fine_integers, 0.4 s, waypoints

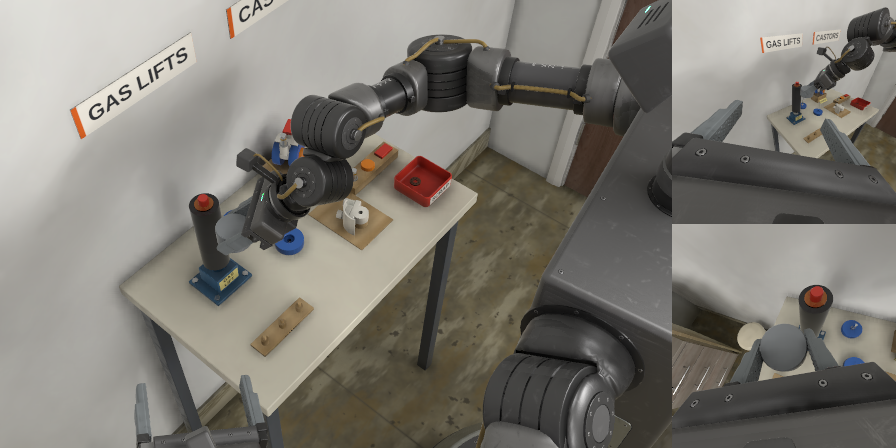R 619 112 232, 65 29 -71, 41 -91 0, 55. L 426 400 368, 75 -64 -20, -67 -70 -26, 110. Camera 64 642 1179, 35 -52 -78, -84 -55 -1
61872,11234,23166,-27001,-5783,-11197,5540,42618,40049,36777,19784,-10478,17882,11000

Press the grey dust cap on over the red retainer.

68966,9142,27066,-26655,-6610,-11018,4570,42624,40054,36768,19790,-10482,17878,11000
